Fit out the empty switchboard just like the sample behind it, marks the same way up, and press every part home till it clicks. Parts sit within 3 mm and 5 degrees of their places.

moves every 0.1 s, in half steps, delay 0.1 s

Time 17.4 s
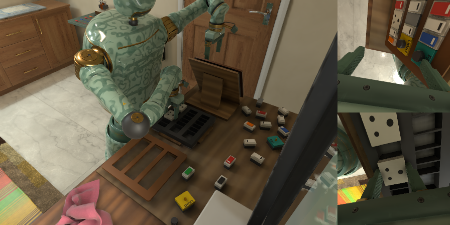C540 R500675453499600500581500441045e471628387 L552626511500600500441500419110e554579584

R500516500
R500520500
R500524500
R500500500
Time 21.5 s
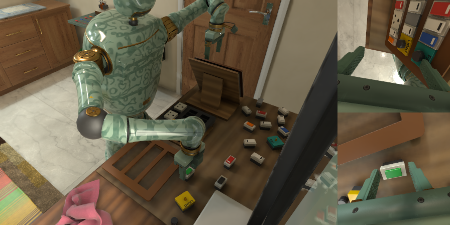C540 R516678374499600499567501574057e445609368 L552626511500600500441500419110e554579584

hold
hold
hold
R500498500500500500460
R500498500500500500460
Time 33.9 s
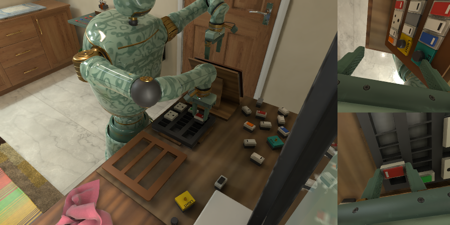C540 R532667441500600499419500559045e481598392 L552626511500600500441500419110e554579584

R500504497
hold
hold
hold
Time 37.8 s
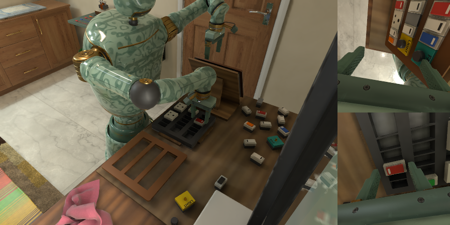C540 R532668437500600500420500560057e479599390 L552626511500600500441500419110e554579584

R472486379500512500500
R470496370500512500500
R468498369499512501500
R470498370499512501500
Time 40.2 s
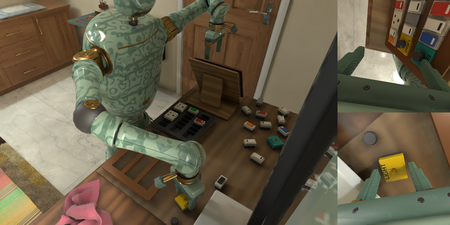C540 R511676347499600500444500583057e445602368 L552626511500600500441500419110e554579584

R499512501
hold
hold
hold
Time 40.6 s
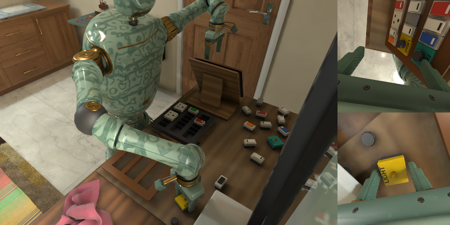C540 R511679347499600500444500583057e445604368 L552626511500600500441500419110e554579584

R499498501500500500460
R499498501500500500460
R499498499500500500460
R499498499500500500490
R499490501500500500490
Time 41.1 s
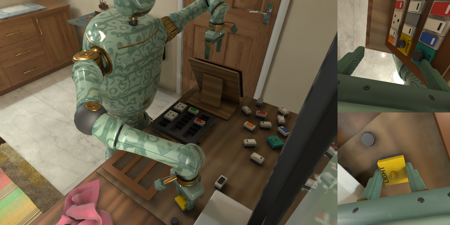C540 R511679347499600500444500583045e445604368 L552626511500600500441500419110e554579584

R500472503500500500490
R500450511500498500500
R499428528500492500500
R495422556500488500500
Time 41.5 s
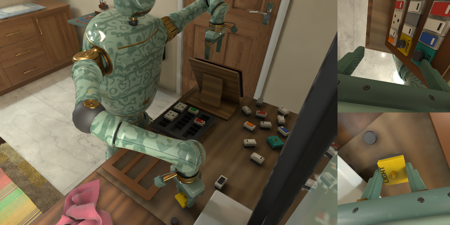C540 R511673348499600500444500583045e444601368 L552626511500600500441500419110e554579584

R492432589500488500500
R490452613501488501500
R491472626501488501500
R491488631501488501500
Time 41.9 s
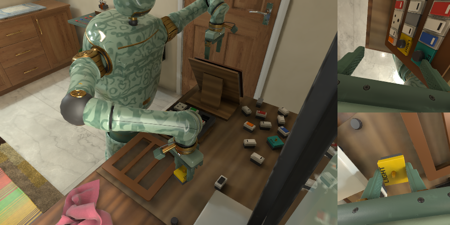C540 R510659364500600499437501578045e439593367 L552626511500600500441500419110e554579584

R491496631501488501500
R489498630501488501500
R489500633503488500500
R491502631503488500500
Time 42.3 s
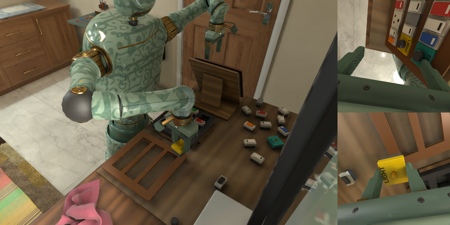C540 R508658391500600499430501572045e441592368 L552626511500600500441500419110e554579584

R491506631501488501500
R491514626501488501500
R491522614503488500500
R494530590501488499500
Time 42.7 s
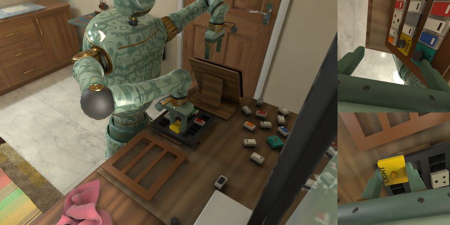C540 R507659418499600499424500566045e453592372 L552626511500600500441500419110e554579584

R496538561501488499500
R497536532503492500500
R497528514
R498518504500498500500
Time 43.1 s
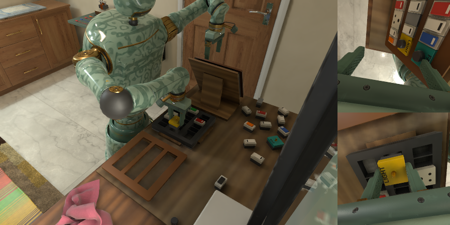C540 R506666432500600500420500559045e462597376 L552626511500600500441500419110e554579584

hold
hold
hold
hold
R499502501501502499500
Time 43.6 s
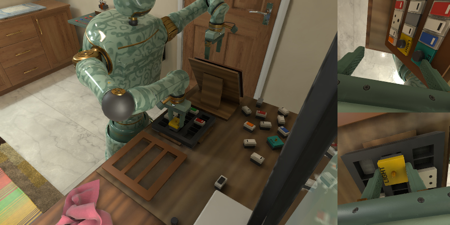C540 R506669432500600500419500559045e463599376 L552626511500600500441500419110e554579584

R499506501
R500508500
R500506500
R500506500
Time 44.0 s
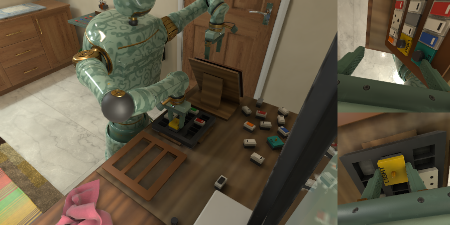C540 R506670432500600500420500559045e462600376 L552626511500600500441500419110e554579584

R499508501
R499510501
R500510500
R500510500
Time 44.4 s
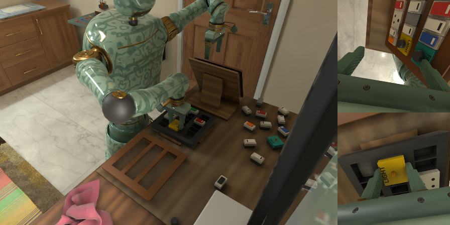C540 R506672432500600500420500559045e463601376 L552626511500600500441500419110e554579584

R499510501
R499510501
R500510500
R500512500
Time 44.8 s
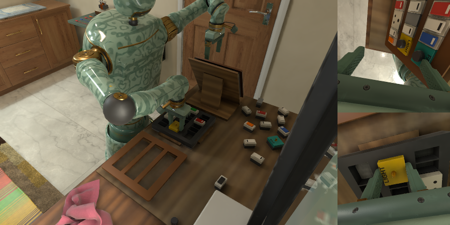C540 R506674432500600500419500559045e463602376 L552626511500600500441500419110e554579584

R499512499
R497514500
R497518500
R499522501
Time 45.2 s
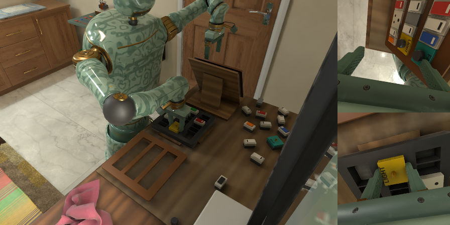C540 R506675432500600500419500559045e463603376 L552626511500600500441500419110e554579584

R499524501
R500500500
hold
hold
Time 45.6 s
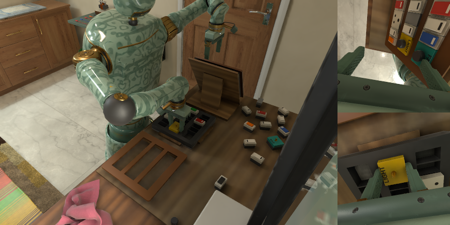C540 R506675432500600500419500559045e463603376 L552626511500600500441500419110e554579584

hold
hold
hold
R499500501500500500512
hold
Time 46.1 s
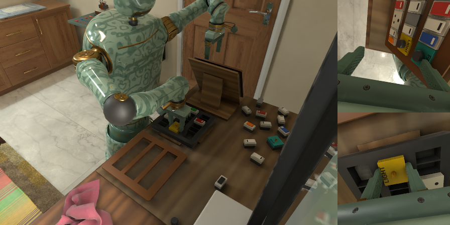C540 R506675432500600500419500559045e463603376 L552626511500600500441500419110e554579584

hold
hold
R500496500
R499480499
R499464496499496501500
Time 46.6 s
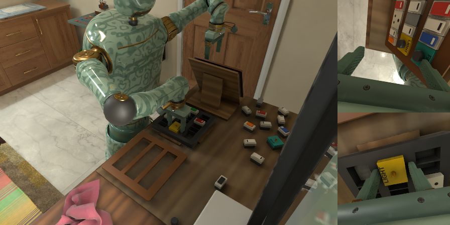C540 R506675432500600500419500559057e463603376 L552626511500600500441500419110e554579584

R500454476490480507500
R502456452480464511500
R506474432474454513500
R506494421470450514500
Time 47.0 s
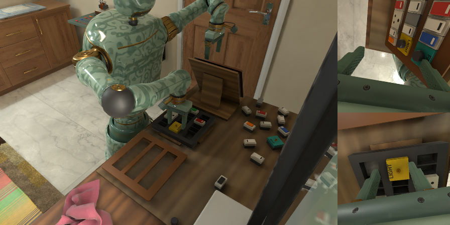C540 R506667427497600493412501548057e463594377 L552626511500600500441500419110e554579584

R505508417467450511500
R503514415466450507500
R505518414466448501500
R506518418466448499500
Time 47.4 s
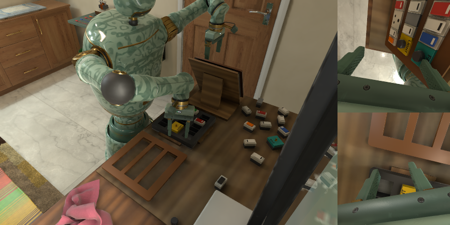C540 R507668410496595469401500513057e464585379 L552626511500600500441500419110e554579584

R504516428465448497500
R502512443466450496500
R501508463472456493500
R501506477479464492500
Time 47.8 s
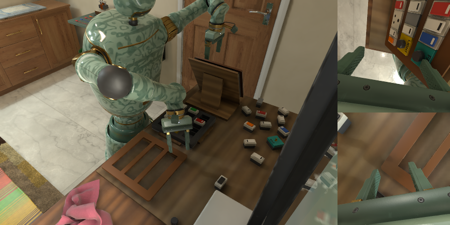C540 R508671394512585448403499476057e462581380 L552626511500600500441500419110e554579584

R500504489487478495500
hold
hold
hold
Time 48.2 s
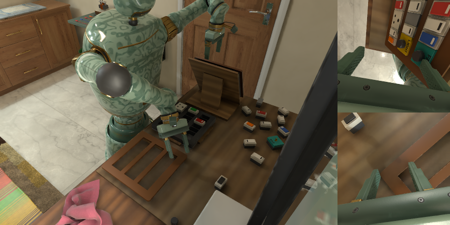C540 R509672391525579443409499459057e462580380 L552626511500600500441500419110e554579584

R497480500
R497464494501500501500
R496462466510500505500
R493472430522500509500
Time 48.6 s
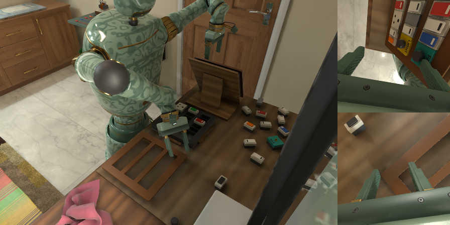C540 R508668391524579444409499459057e460577380 L552626511500600500441500419110e554579584

R491482405528500512500e385522446
R490490395529500511500e387550452
R487496389526500511500e408558462
R487498389526500511500e439548478
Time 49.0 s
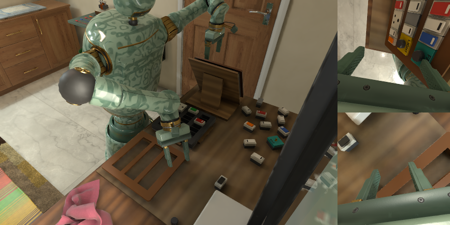C540 R507664373518590459409499459057e438581370 L552626511500600500441500419110e554579584

R487502389526500511500
R487506389526500511500
R489512396526500511500
R490520403526500514500
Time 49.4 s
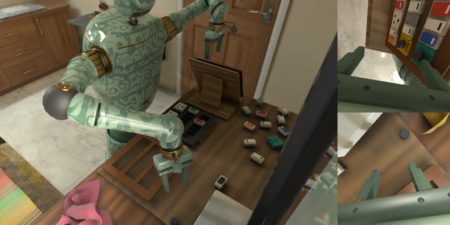C540 R504665349509597478408500460057e430589367 L552626511500600500441500419110e554579584

R492528426525500512500
R495532453524500511500
R498528477514498506500
R500520492
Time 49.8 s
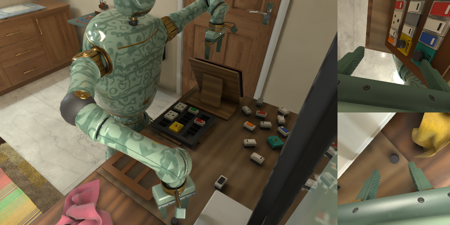C540 R502671333500600498408499460057e440595367 L552626511501600500441500419110e554579584

R499510499500500500500
R499504501
hold
hold
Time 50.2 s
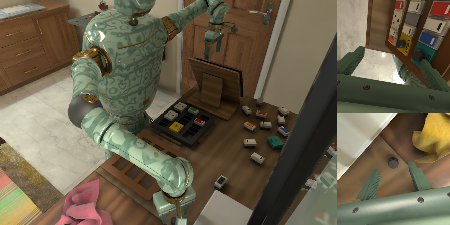C540 R502674332500600500409500460057e443597368 L552626511500600500441500419110e554579584

R500510500499500501500
R500526500
R500538500
R500540500
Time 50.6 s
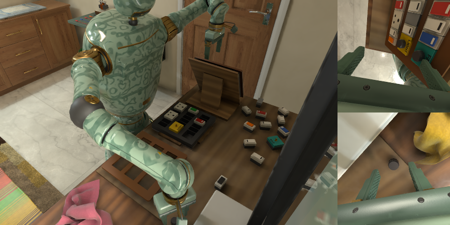C540 R502677332499600500409499460057e444599368 L552626511500600500441500419110e554579584

R500528500499500499500
R500512500
hold
R499500501
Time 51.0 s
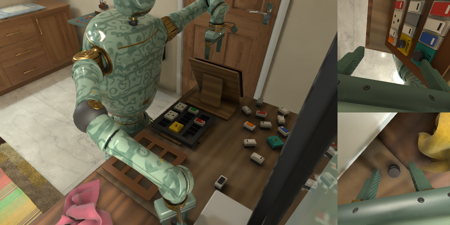C540 R502683332499600499409499459057e445602368 L552626511500600500441500419110e554579584

hold
hold
R499500499500500500460
R499500499500500500460
R500498500500500500460
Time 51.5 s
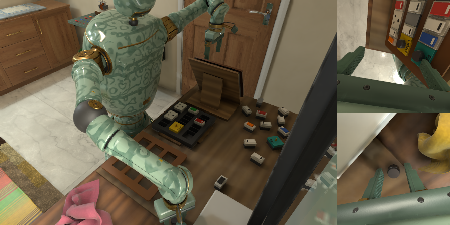C540 R502683332499600499409499459027e445603368 L552626511500600500441500419110e554579584

R499498501500500500490
R499496501500500500490
R500480503500500500490
R500460506500504500500
R499436520500520500500
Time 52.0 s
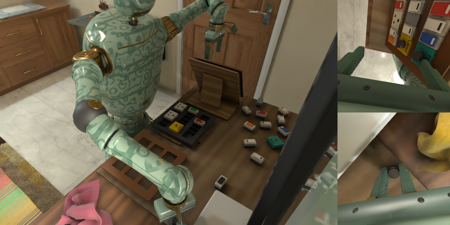C540 R502682332499600499409499459022e444602368 L552626511500600500441500419110e554579584

R500424541500536500500
R503426574500546500500
R502442599501548501500
R502462618503548500500
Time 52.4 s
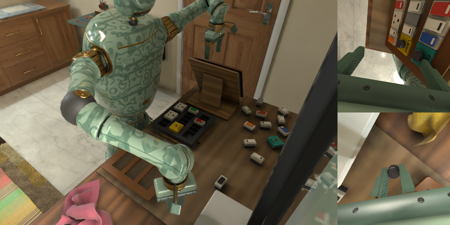C540 R503668340500600498402499481022e438592367 L552626511500600500441500419110e554579584

R502480626503548500500
R502492629503550500500
R502496629503548500500e510486505
R503498630503548500500
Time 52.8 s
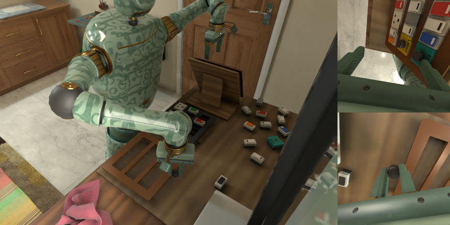C540 R503662365500600499401500516022e434588367 L552626511500600500441500419110e554579584

R503500630501548501500
R502502629501550501500
R503502630501550499500
R505500629501548499500
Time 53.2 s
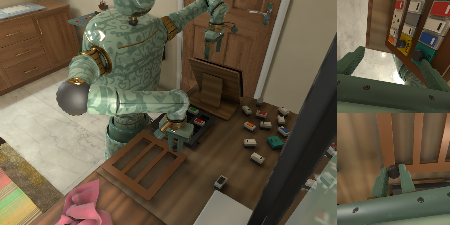C540 R504662392499600499413500550022e440586369 L552626511500600500441500419110e554579584

R502502629501548499500
R502504618503548500500
R501508608503548500500
R502510585501544499500
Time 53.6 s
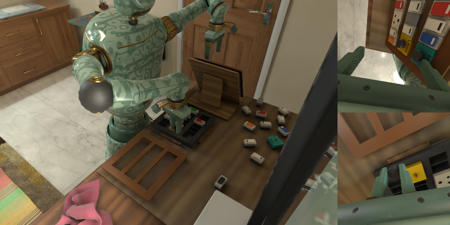C540 R505662418500600499436501577022e453587373 L552626511500600500441500419110e554579584

R502514561501540499500
R500518535501524499500
R498518515
R498510504
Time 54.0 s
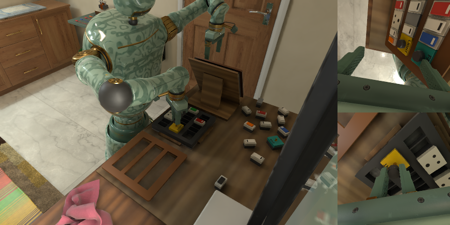C540 R506665432500600500459500591022e462591377 L552626511500600500441500419110e554579584

hold
R500500500
hold
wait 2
R500498500501502501500
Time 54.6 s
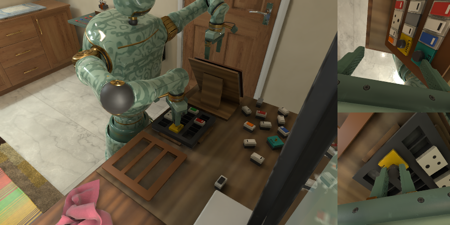C540 R506667432500600500459500591022e463592377 L552626511500600500441500419110e554579584

R500500497
R499504499
R499508499
R499510501
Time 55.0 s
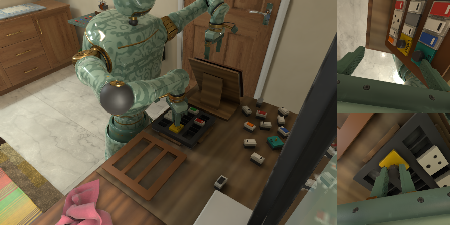C540 R506668432500600500460500592022e462593377 L552626511500600500441500419110e554579584

R499510501
R500510500
R500510500
R500512500
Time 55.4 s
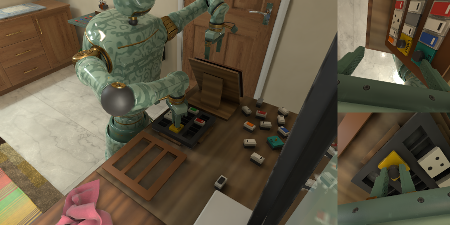C540 R506670432500600500460499592022e463594377 L552626511500600500441500419110e554579584

R500512500
R500510500
R500516500
R500520500
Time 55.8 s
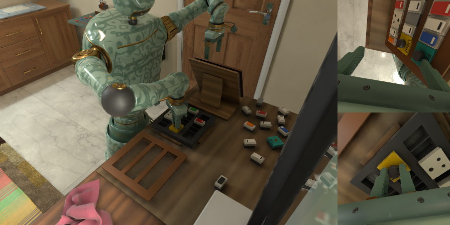C540 R506671432500600500460500592022e463595377 L552626511501600500441500419110e554579584

R500520500
R500516500
R500510500
hold
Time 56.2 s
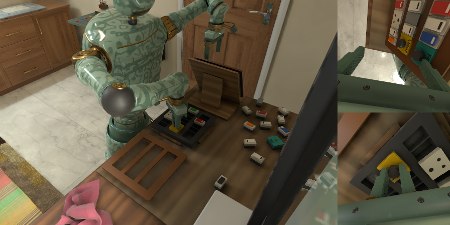C540 R506671432500600500460500592022e463595377 L552626511500600500441500419110e554579584

hold
R500500500
hold
hold
hold
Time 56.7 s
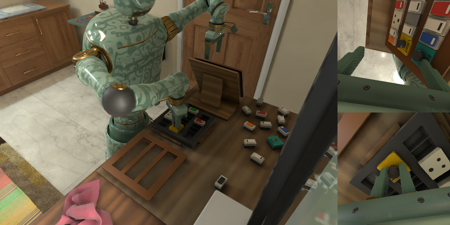C540 R506671432499600500460500592022e463595377 L552626511500600500441500419110e554579584

R500500500500500500535
hold
hold
hold
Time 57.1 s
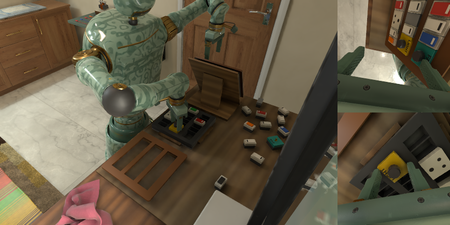C540 R506671432500600500460500592057e463595377 L552626511500600500441500419110e554579584

hold
R499488501
R497470500
R482462484
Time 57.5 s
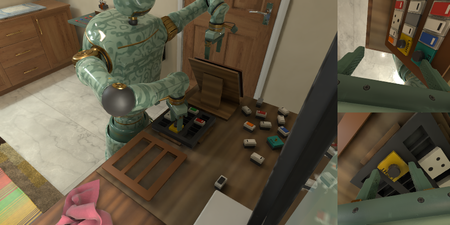C540 R506670432499600500460500592057e463595377 L552626511500600500441500419110e554579584

R461464457
R442476437
R435486427
R434492425
